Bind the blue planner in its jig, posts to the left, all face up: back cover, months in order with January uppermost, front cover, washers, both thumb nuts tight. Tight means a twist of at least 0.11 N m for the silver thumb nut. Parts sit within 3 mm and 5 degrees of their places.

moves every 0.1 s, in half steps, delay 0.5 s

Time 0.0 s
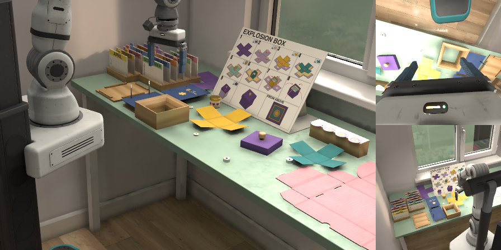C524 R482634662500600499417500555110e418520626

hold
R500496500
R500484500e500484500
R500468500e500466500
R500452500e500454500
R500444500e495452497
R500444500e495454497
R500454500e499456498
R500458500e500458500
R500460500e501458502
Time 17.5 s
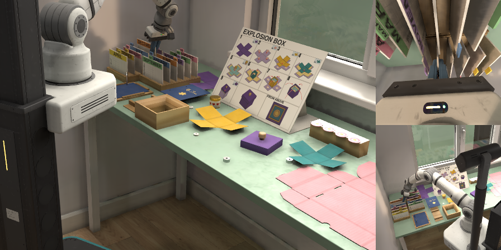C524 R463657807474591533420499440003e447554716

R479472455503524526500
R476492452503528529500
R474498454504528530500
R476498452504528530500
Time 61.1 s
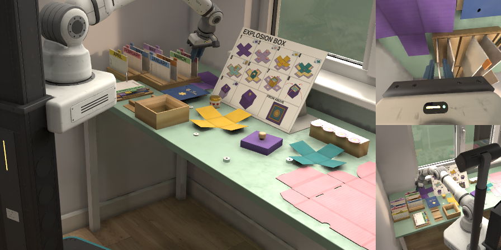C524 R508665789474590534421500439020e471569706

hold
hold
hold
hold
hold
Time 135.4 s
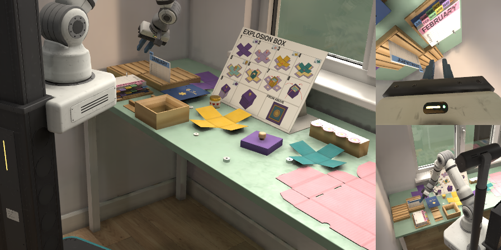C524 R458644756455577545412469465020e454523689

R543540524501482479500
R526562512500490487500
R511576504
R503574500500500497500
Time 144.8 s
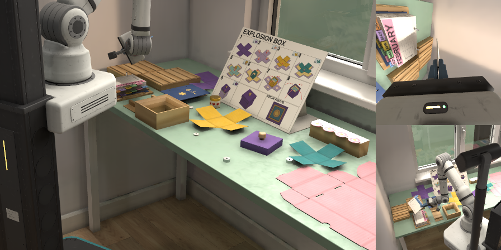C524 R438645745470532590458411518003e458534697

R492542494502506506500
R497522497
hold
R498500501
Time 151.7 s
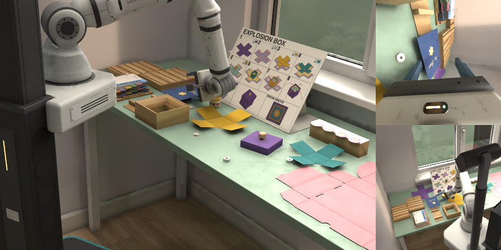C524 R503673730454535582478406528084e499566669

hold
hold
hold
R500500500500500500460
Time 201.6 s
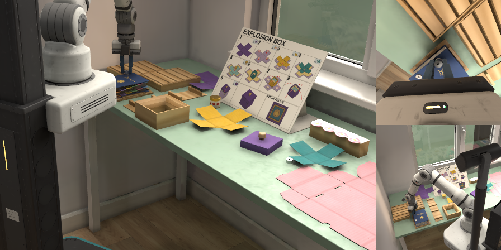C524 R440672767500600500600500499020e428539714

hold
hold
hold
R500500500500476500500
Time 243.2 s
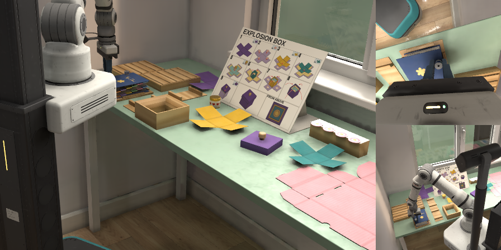C524 R422672754500600500460500592019e418532711

R501502502500538500500
R501502502500540500500
R501502502500540500500
R501502502500540500500
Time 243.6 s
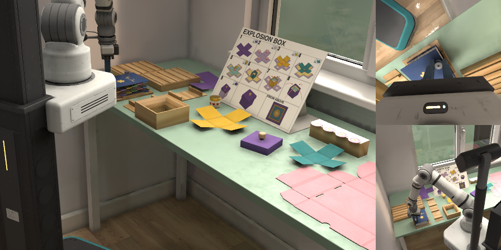C524 R422672755500600500488500599019e418532711

R501502502500538500500
R501502502500524500500
R500502500
hold
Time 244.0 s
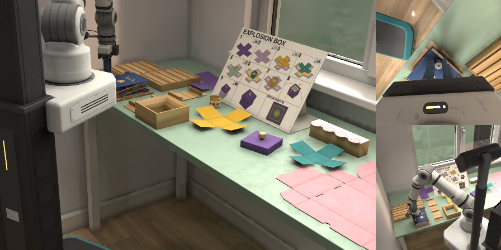C524 R422672755500600500516500599019e418532711

hold
R500502500498516501500
R501502502498532501500
R501502502500538500500
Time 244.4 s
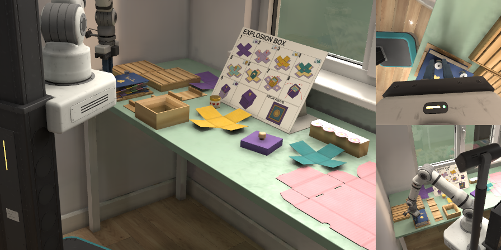C524 R422672756500600500537499593019e418532711

R501502502500540500500
R501502502500540500500
R501502502500540500500
R501502502500540500500
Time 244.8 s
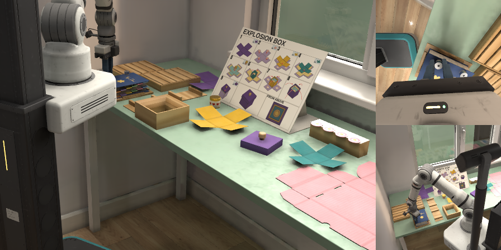C524 R422672756500600500544500590019e418533711

R501504502500540500500
R501504502500538500500
R501504502500534500500
R501504502500526500500
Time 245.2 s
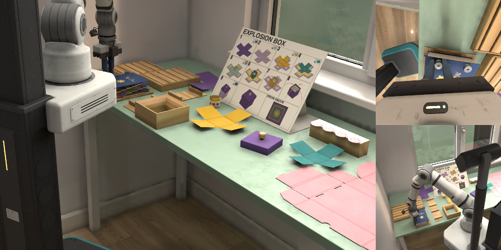C524 R423672756500600500568500574019e418533711

R500504500500516500500
R500504500500508500500
hold
hold
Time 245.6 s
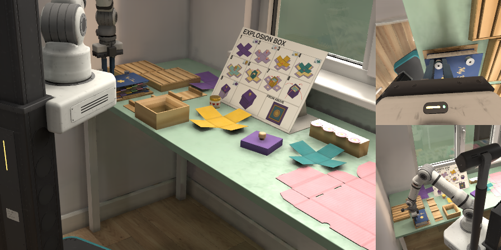C524 R423672756500600500585500552019e418533711

R500504500500500500510
hold
hold
R500504500500498500500
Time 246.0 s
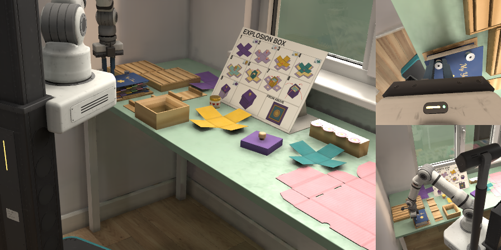C524 R423672756500600500591500542019e418533711

hold
hold
R500498500
hold
R500498500
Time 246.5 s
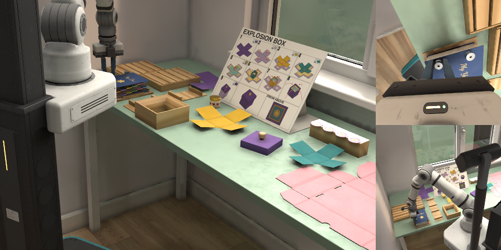C524 R423672756500600500591500542029e418533711

R500498500
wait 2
R503498495
R505498491
R504500492
hold
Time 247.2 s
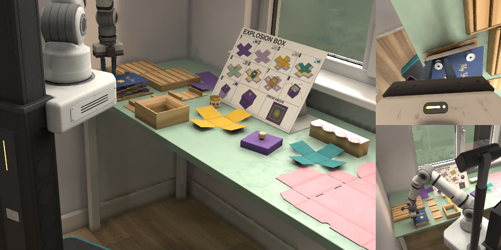C524 R423672756500600500590500543029e418533711

hold
hold
R500498500500478500500
R500500500500452500500
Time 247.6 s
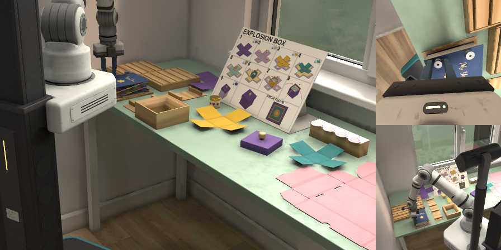C524 R424672755500600500590500543029e418532711

R500500500500422500500
R500500497500400500500
R500498500500390500500
R500500500500388500500
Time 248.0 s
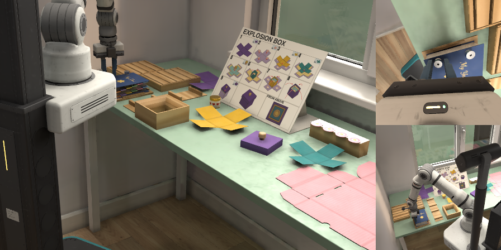C524 R424672755500600500588500547029e418533711

R500500500500388500500
R499500498500388500500
R500498500500388500500
R500500500500386500500
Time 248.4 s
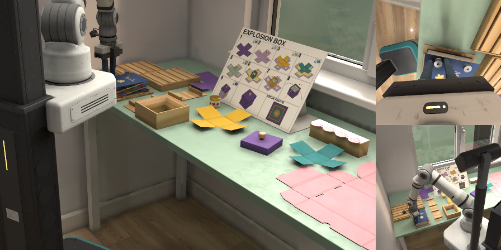C524 R424672755500600500541500591029e419532711

R500500500500386500500
R500500500500388500500
R500498500500388500500
R500500500500388500500
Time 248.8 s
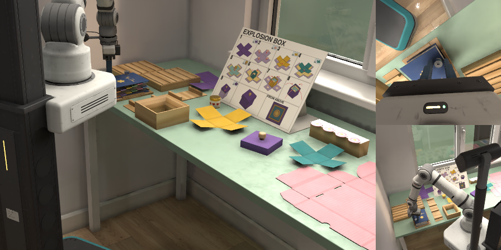C524 R424672755500600500463500593029e419532711

R502500499502386499500
R502500499502386499500
R500498500499388498500
R500500500499388498500
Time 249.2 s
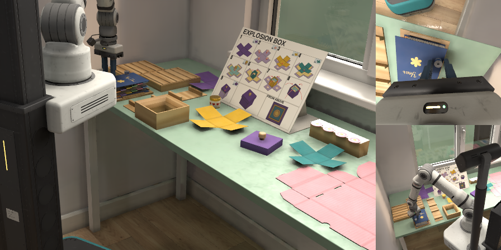C524 R424672755500600500407500538029e419533711

R499500498500388500500
R499500498500388500500
R500498500500388500500
R500500500500386500500
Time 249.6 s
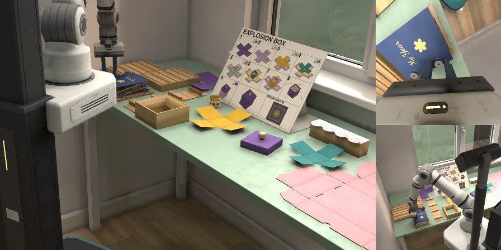C524 R424672755500600500409500459029e419533711

R500500500500386500500
R500500500502388499500
R500500500502388499500
R500500500500392500500
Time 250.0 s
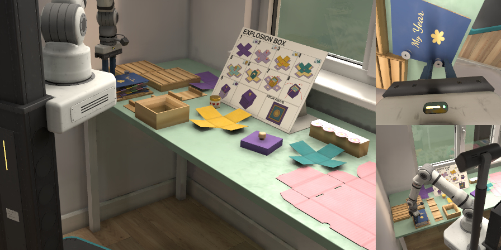C524 R424672755500600500466500406029e418533711

R500498500500410500500
R500498500500434500500
R500500500500464500500
R500500500500486500500
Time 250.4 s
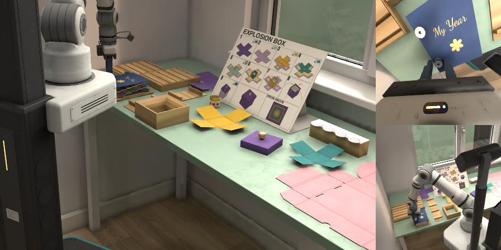C524 R424672755501600500544500410029e418533711

hold
hold
R500500500500502500471
R500500500
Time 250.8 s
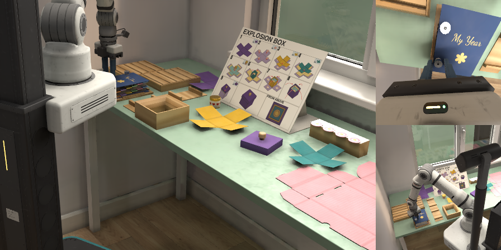C524 R424672755500600500582500442029e418533711

R500500500500500500500
hold
hold
hold
hold
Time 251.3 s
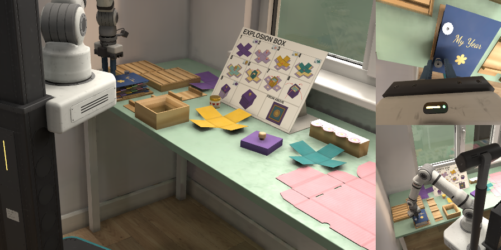C524 R424672755500600500582500443028e418533711

hold
R500500500500532500500
R500500500500568500500
R500500500500594500500
R500500500500608500500
R500500500500614500500
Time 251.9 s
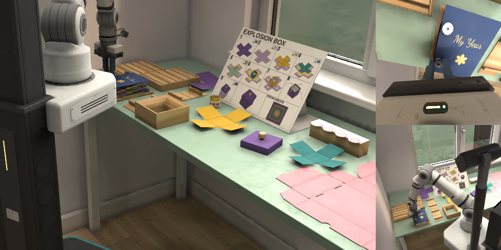C524 R424672755500600500582500443020e418533711

R500500500500616500500
R500500500501616502500
R500500500501616502500
R500500500500616500500
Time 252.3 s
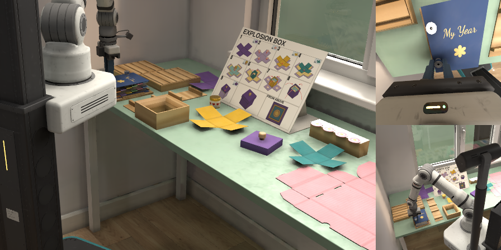C524 R424672755500600500535500406020e418533711

R500500500500616500500
R500500500500616500500
R500500500500616500500
R500500500500616500500
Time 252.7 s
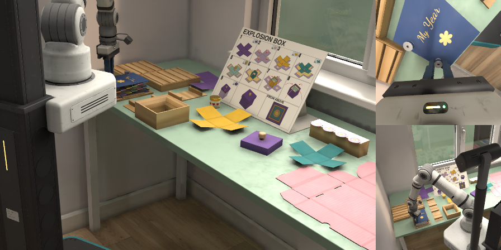C524 R424672755500600500455500411020e419533711

R500500500500616500500
R501500502501616502500
R501500502501618502500
R501500502500618500500
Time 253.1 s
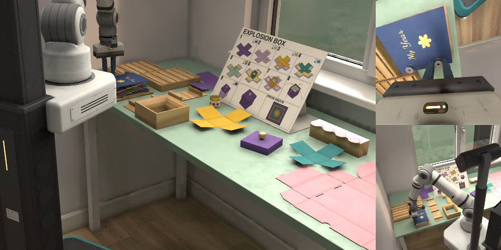C524 R424672755500600500404500473020e418533711

R501500502500616500500
R501500502500616500500
R501500502500616500500
R503500500500616500500
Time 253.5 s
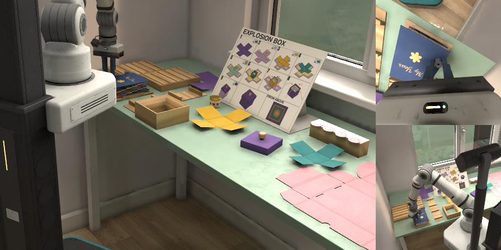C524 R424672755500600500415500553020e419533711

R503500500500616500500
R502500499500616500500
R502500499500616500500
R502500499500616500500
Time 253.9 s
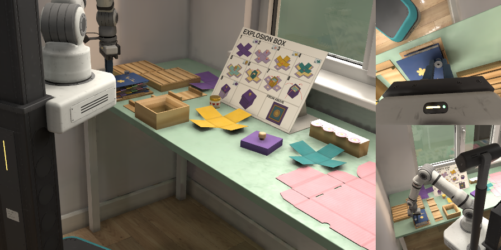C524 R423672755500600500482500598020e418533711

R502500499500614500500
R502500499500604500500
R502500499500586500500
R502500499500552500500
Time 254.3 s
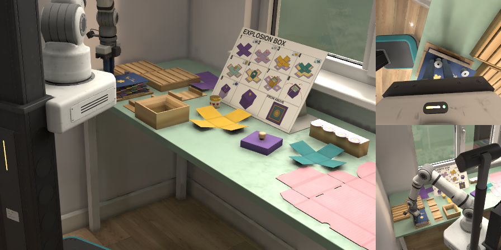C524 R424672755500600500560500580020e419533711

hold
hold
hold
R500500500500498500510
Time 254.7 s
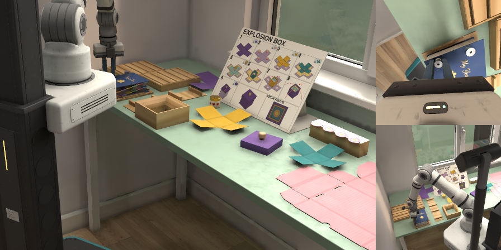C524 R424672755500600500598500520020e419533711

R500500500500500500508
hold
hold
hold
hold
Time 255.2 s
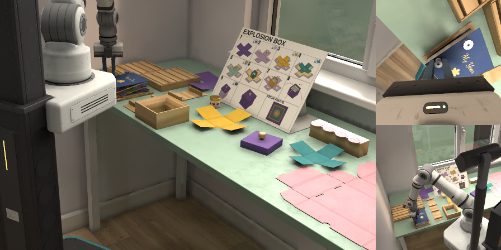C524 R424672755500600500599500511020e419533711

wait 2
R500500500500476500500
R500500500500450500500
R500500500500420500500
R502498499500398500500
R502498499500388500500
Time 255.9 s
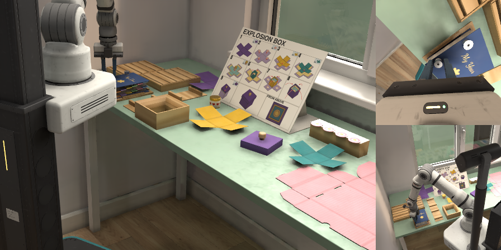C524 R424672755500600500599500511028e419533711

R499500498500386500500
R499500498500384500500
R500500500500384500500
R500498500500386500500
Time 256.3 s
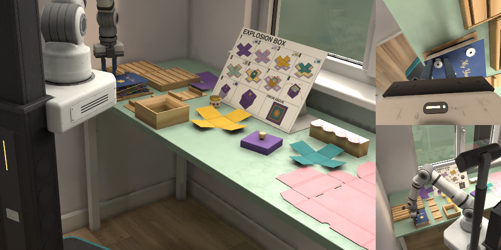C524 R424672755500600500587500550028e419533711

R500500500500386500500
R500500500500384500500
R500500500500384500500
R500500500500386500500
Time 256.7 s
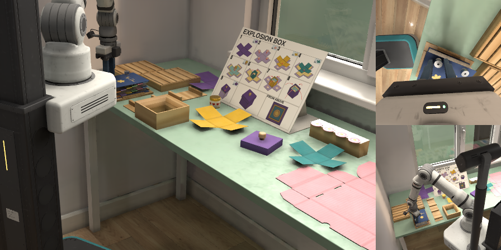C524 R424672755500600500522500597028e419533711

R500500500500386500500
R500500500500384500500
R500498500500384500500
R499498498502384499500
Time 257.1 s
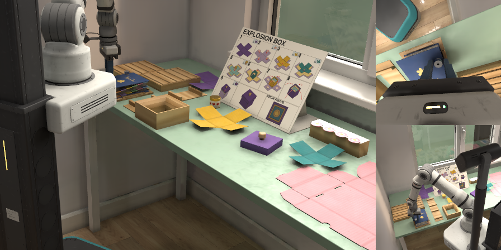C524 R424672755500600500444500583028e419533711

R500500500502386499500
R500500500500386500500
R500500500500386500500
R500500500500384500500
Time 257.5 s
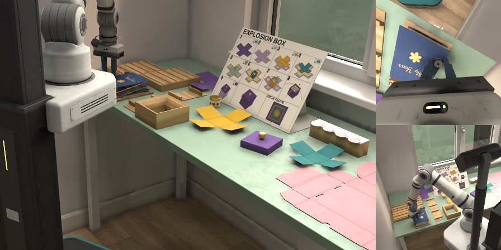C524 R424672755500600500401500515028e419533711

R502500499500384500500
R500500500502384499500
R500498500502386499500
R499498498499386498500
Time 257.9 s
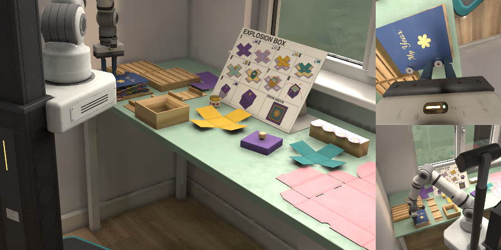C524 R424672755500600500421500438028e419533711

R500498500499384498500
R500500500500384500500
R500500500500388500500
R500500500500408500500
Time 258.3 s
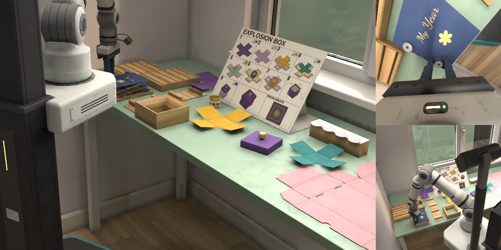C524 R424672755500600500492500400028e419533711

R500500500500432500500
R500500500500464500500
hold
hold
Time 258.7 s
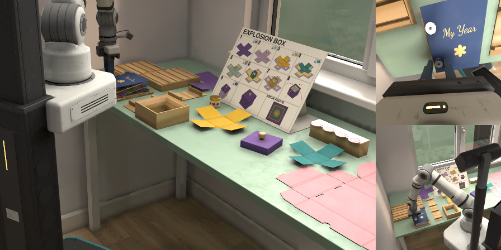C524 R424672755500600500568500426028e418533711

R500500500501500502472
hold
R502498499500500500500
hold
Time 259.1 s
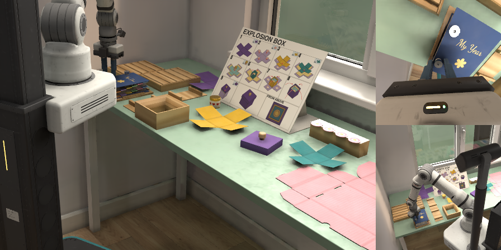C524 R424672755501600500592499460028e418533711

hold
hold
hold
hold
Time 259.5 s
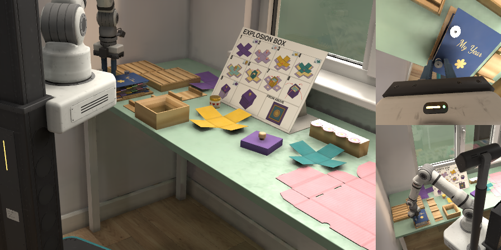C524 R424672755500600500592500460020e419533711

R500498500500524500500
R500498500500550500500
R500498500500580500500
R500500500500600500500
R500500500500612500500
R500500500500614500500
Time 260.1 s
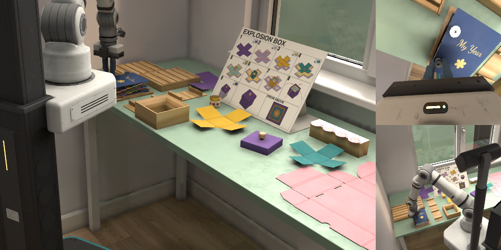C524 R424672755500600500591500459019e419533711

R500500500500616500500
R498500501500616500500
R498500501500616500500
R500500500500616500500
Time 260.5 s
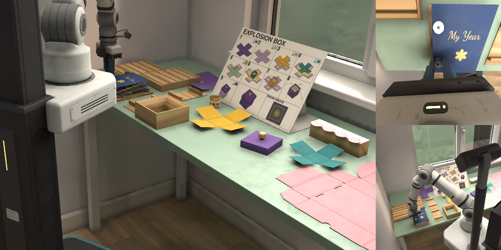C524 R424672755500600500552500414019e419533711

R500500500501616502500
R500500500501614502500
R500500500500614500500
R500500500500616500500
